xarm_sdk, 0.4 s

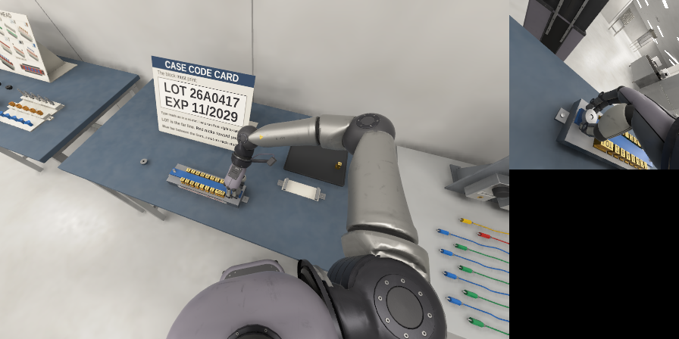R 391 -5 59, -1 -1 -100, -72 69 0, 22, tips 13 22 104, 20 56 106, 5 58 106, -8 36 47. Base. Head -10 59. Camera 118 -14 645, 51 -9 -86, -18 -98 0
arm.set_servo_cartesian([391.1, -4.7, 58.5, 179.9, -0.5, -133.8])
arm.set_gripper_position(229)
arm.move_thumb(12.5, 22.4, 104.0)
arm.move_index(20.2, 55.7, 105.6)
arm.move_middle(5.1, 57.7, 105.9)
arm.move_ring(-8.2, 35.9, 47.0)
base.move(0.0, 0.0, 0.0)
head.move(-10.4, 58.8)

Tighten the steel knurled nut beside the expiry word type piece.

arm.set_servo_cartesian([392.2, -4.3, 58.4, 180.3, -0.2, -102.7])
arm.set_gripper_position(310)
arm.move_thumb(12.0, 17.9, 104.0)
arm.move_index(20.4, 60.4, 105.4)
arm.move_middle(5.0, 62.1, 105.9)
arm.move_ring(-8.2, 35.9, 46.9)
base.move(0.2, 0.0, 0.0)
